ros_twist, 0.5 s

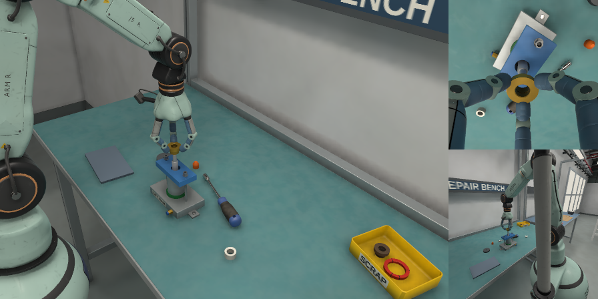R 362 -2 1039, 0 0 -100, 100 -4 0, 29, tips 0 -24 146, 20 11 145, -19 11 146. Base. Camera -123 -710 1591, 57 61 -55, 74 -67 3

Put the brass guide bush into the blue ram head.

twist: {linear: {x: 0.001, y: 0.000, z: -0.052}, angular: {x: 0.00, y: 0.00, z: 0.00}}
gripper: {position: 0.014}
thumb: {thumb_x: 0.000, thumb_y: 0.000, thumb_z: 0.000}
index: {index_x: 0.000, index_y: 0.000, index_z: 0.000}
middle: {middle_x: 0.000, middle_y: 0.000, middle_z: 0.000}
cmd_vel: {linear: {x: 0.000, y: 0.000}, angular: {z: 0.000}}
